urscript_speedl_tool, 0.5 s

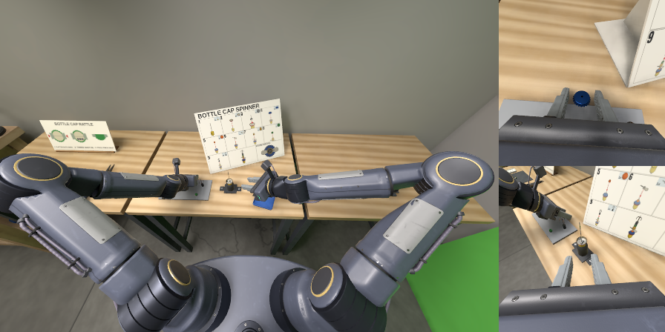R -7 551 370, -67 57 47, 57 0 82, 31. L -287 668 487, 2 70 71, 100 0 -2, 42. Base. Camera 685, 0 77 64, 100 0 0

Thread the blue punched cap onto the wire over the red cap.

speedl(in_tool([0.000, 0.000, 0.000, 0.00, 0.00, 0.00]), a=5) # right
rq_move(184) # right
speedl(in_tool([0.000, 0.000, 0.000, 0.00, 0.00, 0.00]), a=5) # left
rq_move(192) # left
set_base([0.000, 0.000, 0.000])
